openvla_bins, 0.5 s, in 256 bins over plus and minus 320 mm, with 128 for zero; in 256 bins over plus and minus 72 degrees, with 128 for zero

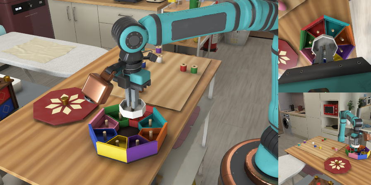R -21 34 852, 3 85 52, 80 30 -53, 9. Base. Camera 579, -2 -86 -52

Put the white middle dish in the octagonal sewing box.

126 131 126 128 129 128 0 128 128 128
